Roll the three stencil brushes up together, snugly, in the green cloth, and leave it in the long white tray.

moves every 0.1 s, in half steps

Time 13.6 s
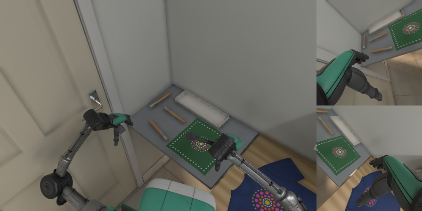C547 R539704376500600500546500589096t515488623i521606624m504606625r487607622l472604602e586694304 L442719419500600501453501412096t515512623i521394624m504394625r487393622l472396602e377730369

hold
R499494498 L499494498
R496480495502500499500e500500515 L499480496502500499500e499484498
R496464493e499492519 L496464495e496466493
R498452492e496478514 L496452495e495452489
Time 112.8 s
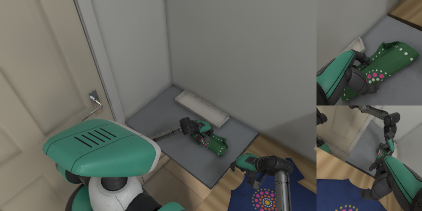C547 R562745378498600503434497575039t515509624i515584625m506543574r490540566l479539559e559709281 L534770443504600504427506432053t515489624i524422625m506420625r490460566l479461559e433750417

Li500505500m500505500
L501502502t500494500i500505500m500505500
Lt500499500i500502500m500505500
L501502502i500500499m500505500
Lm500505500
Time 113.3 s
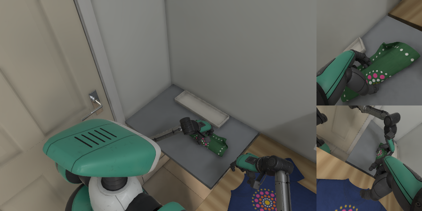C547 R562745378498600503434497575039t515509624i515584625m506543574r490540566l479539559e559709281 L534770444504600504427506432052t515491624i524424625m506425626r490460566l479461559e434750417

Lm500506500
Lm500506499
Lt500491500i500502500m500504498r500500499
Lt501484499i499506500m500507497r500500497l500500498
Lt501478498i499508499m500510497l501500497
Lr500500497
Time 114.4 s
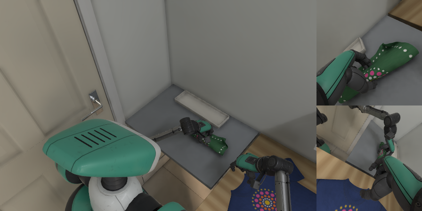C547 R562745378498600503434497575039t515509624i515584625m506543574r490540566l479539559e559709281 L534770444504600504427506432033t516479624i524430625m507431625r490460559l479460554e434750417

Lt501485497i499508499r500499497l500499498
Lt501484497i499509499l500499498
Lm499510497
Li499509498m499511497r499499499l500499499
Lt501483497
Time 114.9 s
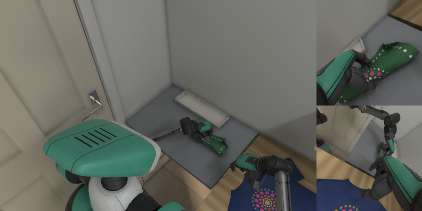C547 R562745378498600503434497575039t515509624i515584625m506543574r490540566l479539559e559709281 L534769444505600504427506432033t516480624i523431625m506432625r490458556l478459551e434750417

Li499509498r499498499
hold
Lt501482496m500511497
L499504498500498500500
hold
Li499509498
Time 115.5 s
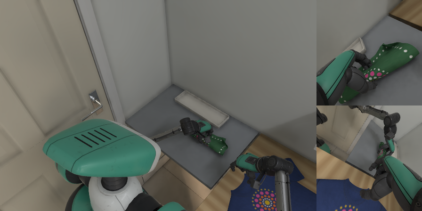C547 R562745378498600503434497575039t515509624i515584625m506543574r490540566l479539559e559709281 L534769444505600504427506431033t516480624i523431625m507433626r490457556l478458551e434750417

hold
L500500500
L500484500
L498464501
L495446511t500482496i499509498
L489446527498500501500t500482496i500509498m499510496
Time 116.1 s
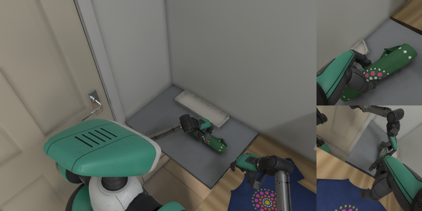C547 R562745378498600503434497575039t515509624i515584625m506543574r490540566l479539559e559709281 L534763445504600504427506432031t516480624i523433625m507435626r490457556l478458551e435749418

L476464557
L465488581498502504500
L459500593496502505500t501486498i499506499m500508498
L460500594t500491499i500503499m500505499r500501501l501501501
L462500591497498502500r500501503l501501502e476480533
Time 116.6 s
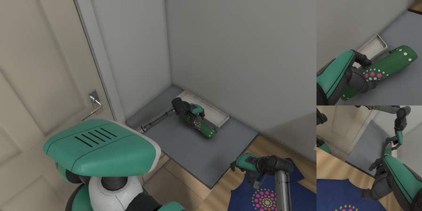C547 R562745378498600503434497575039t515509624i515584625m506543574r490540566l479539559e559709281 L525759465502600502427502432031t515480625i524434625m506435626r490457556l478458551e431744426

L464500582i500504499m500506498r500501504l501501503
L470500566498500501500
L480502545l500501502
L490498524r500500501
hold
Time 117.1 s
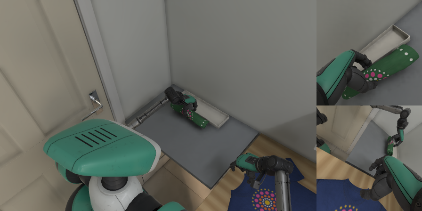C547 R562745378498600503434497575039t515509624i515584625m506543574r490540566l479539559e559709281 L518760480501600500427500432031t515481625i524434625m507435626r490458560l478460555e428741431

hold
hold
L516502509502498503500
L533504521503496505500
L541504528505496504500
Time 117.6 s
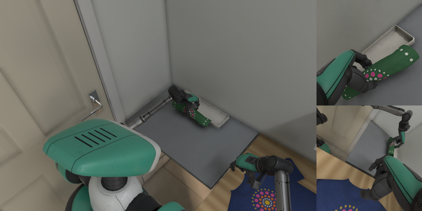C547 R562745378498600503434497575039t515509624i515584625m506543574r490540566l479539559e559709281 L523760484498600501428500431031t515481625i524434625m507435626r490458560l478460555e432739431

L541504533504496502500
L539504534
L538502535
L533506535503500501500
L530508530
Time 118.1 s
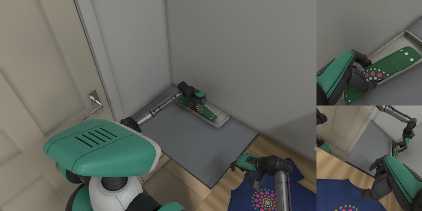C547 R562745378498600503434497575039t515509624i515584625m506543574r490540566l479539559e559709281 L533762493496600503429499430031t515481625i524434625m507435626r490458561l478460555e444730432

L523514523
L517518518
L509520511
L503518505
L500512500
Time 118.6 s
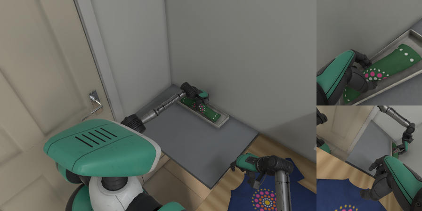C547 R562745378498600503434497575039t515509624i515584625m506543574r490540566l479539559e559709281 L536767496497600503429500430031t515481625i524434625m507435626r490458561l478460555e450725432

hold
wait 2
L499502498t500491499i499502500m499504499r500501501l501500501
L498504497t500496499i500497500m499497499r500500502l501500502
Lt500502500i500490500m500489500r500500502l501501503
L496504498t500504500i500489500m500488499r500500502
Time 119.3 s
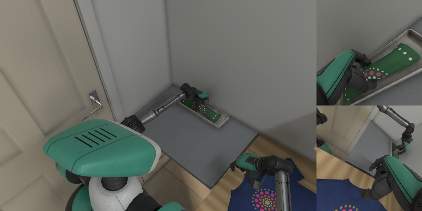C547 R562745378498600503434497575039t515509624i515584625m506543574r490540566l479539559e559709281 L536768496497600503429500430035t515480624i524430625m506431626r490459562l479461557e449726431

Lt500505500i500491500m500490500r500500502l500500502
L498498497i500496500r500500502
L498494497i500499500m500498500r500500502l500500501
L498494497
L499490498r500501501
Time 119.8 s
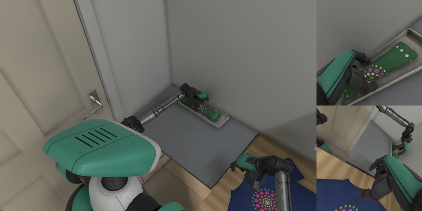C547 R562745378498600503434497575039t515509624i515584625m506543574r490540566l479539559e559709281 L535767495497600503429500430048t515485624i524421626m506421625r490459565l478461559e448727431

L497486499r500501501
L498482501
L500484500
L500488500
hold
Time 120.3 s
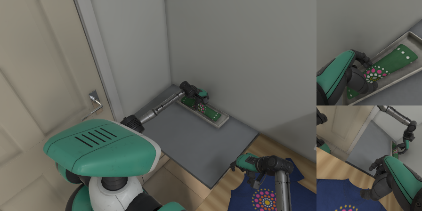C547 R562745378498600503434497575039t515509624i515584625m506543574r490540566l479539559e559709281 L535764495497600503429500430048t515485624i524422626m506421625r490460566l479461559e448726432

hold
hold
L499482498t500505500i500495500m500495500
L499464498t500511500i500489500m500489500
L497452495t500516500i500484500m500485500
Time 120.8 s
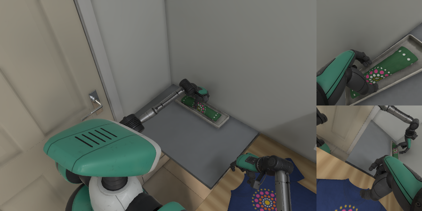C547 R562745378498600503434497575039t515509624i515584625m506543574r490540566l479539559e559709281 L535759495497600503429500430063t515492624i524414626m506414626r490460566l479461559e448726433

L492448488t500514500i500487500m500487500
L482446469m500490500
L470448448m500496500
L460450433
L457452428
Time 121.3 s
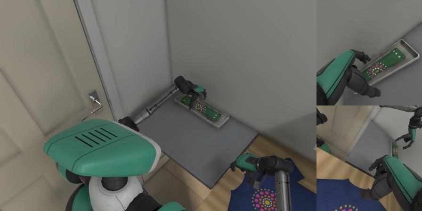C547 R562745378498600503434497575039t515509624i515584625m506543574r490540566l479539559e559709281 L527745483497600504429501430085t514503624i524404626m506403626r490460566l479461559e441730433

L457456428e465522502
L460462433
L469470446
L478478464
L489488481
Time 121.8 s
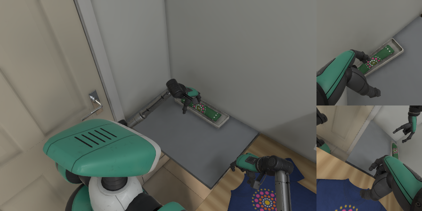C547 R562745378498600503434497575039t515509624i515584625m506543574r490540566l479539559e559709281 L519736469497600504429501430085t514503624i524404626m506403626r490460566l479461559e435735433

hold
hold
L500500500
hold
hold
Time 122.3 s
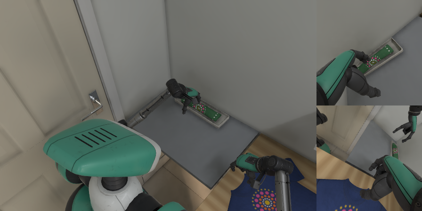C547 R562745378498600503434497575039t515509624i515584625m506543574r490540566l479539559e559709281 L519736469497600504429500430085t514503624i524404626m506403626r490460566l479461559e435735433

hold
hold
hold
hold
hold
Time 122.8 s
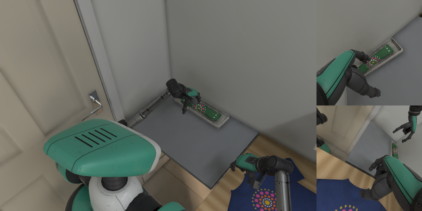C547 R562745378498600503434497575039t515509624i515584625m506543574r490540566l479539559e559709281 L519736469497600503429500430085t514503624i524404626m506403626r490460566l479461559e435735433

done
